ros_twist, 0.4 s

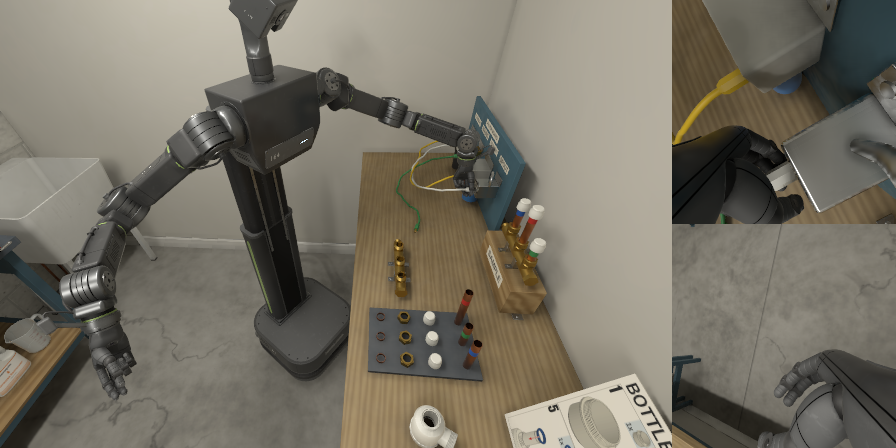R 306 -651 1117, 94 -10 -32, -34 -35 -88, 33, tips 13 16 104, 20 62 105, 6 62 105, -8 34 56, -18 33 50. L 526 506 994, 55 -45 -70, 49 -51 71, 14, tips 13 -28 103, 20 -57 105, 5 -52 104, -8 -35 53, -18 -33 48. Base. Camera 798 -543 1723, -51 55 -66, 76 65 -5

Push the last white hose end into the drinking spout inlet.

right_twist: {linear: {x: -0.001, y: 0.000, z: 0.000}, angular: {x: 0.00, y: 0.00, z: 0.00}}
right_gripper: {position: 0.033}
right_thumb: {thumb_x: 0.000, thumb_y: 0.000, thumb_z: 0.000}
right_index: {index_x: 0.000, index_y: 0.000, index_z: 0.000}
right_middle: {middle_x: 0.000, middle_y: 0.000, middle_z: 0.000}
right_ring: {ring_x: 0.000, ring_y: 0.000, ring_z: 0.000}
right_little: {little_x: 0.000, little_y: 0.000, little_z: 0.000}
left_twist: {linear: {x: -0.002, y: 0.001, z: 0.001}, angular: {x: 0.00, y: 0.00, z: 0.00}}
left_gripper: {position: 0.033}
left_thumb: {thumb_x: 0.001, thumb_y: -0.005, thumb_z: 0.002}
left_index: {index_x: 0.000, index_y: 0.002, index_z: 0.001}
left_middle: {middle_x: 0.000, middle_y: -0.005, middle_z: 0.001}
left_ring: {ring_x: -0.001, ring_y: 0.000, ring_z: 0.003}
left_little: {little_x: 0.000, little_y: 0.000, little_z: 0.000}
cmd_vel: {linear: {x: 0.000, y: 0.000}, angular: {z: 0.000}}
